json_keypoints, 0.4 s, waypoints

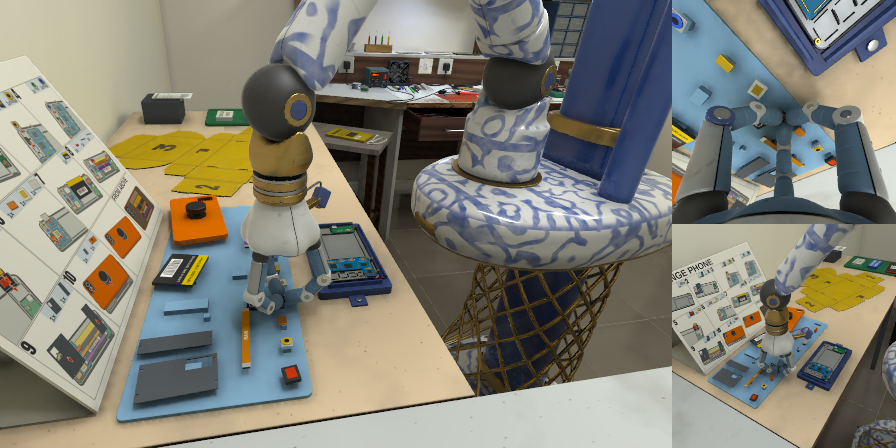R 510 147 16, 1 0 -100, -15 99 0, 6, tips 0 -11 132, 10 6 132, -9 5 132. Base. Camera 616 563 360, -35 -81 -47, -93 37 5
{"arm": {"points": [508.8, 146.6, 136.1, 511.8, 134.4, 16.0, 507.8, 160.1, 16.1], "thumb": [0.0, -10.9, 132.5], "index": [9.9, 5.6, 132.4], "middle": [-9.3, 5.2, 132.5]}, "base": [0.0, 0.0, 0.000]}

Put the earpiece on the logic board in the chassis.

{"arm": {"points": [455.2, 135.8, 155.9, 456.5, 126.2, 35.9, 456.5, 146.3, 36.0], "thumb": [0.0, -8.6, 131.0], "index": [6.9, 3.6, 130.4], "middle": [-5.6, 3.5, 129.7]}, "base": [-0.1, -0.2, 0.000]}
